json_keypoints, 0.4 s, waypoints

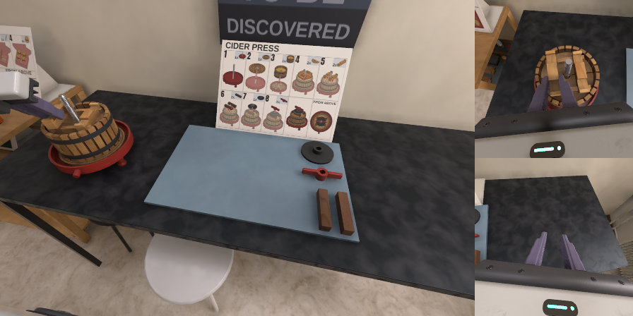R 458 -473 199, 63 -20 -75, -30 -95 0, 34. L 502 592 180, 56 19 -81, 32 -95 0, 23. Base. Head 12 46. Camera 149 17 494, 68 14 -72, 21 -98 0
{"right": {"points": [382.4, -448.3, 288.5, 466.7, -447.0, 198.9, 450.1, -498.8, 199.0]}, "left": {"points": [434.6, 569.1, 276.8, 508.4, 571.2, 179.8, 494.7, 611.9, 179.8]}, "base": [0.0, 0.0, 0.000], "head": [0.209, 0.802]}

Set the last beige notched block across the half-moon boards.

{"right": {"points": [382.3, -448.4, 288.2, 466.7, -447.0, 198.6, 450.1, -498.8, 198.8]}, "left": {"points": [435.6, 568.7, 273.9, 505.8, 581.0, 176.8, 499.6, 600.0, 176.8]}, "head": [0.207, 0.802]}
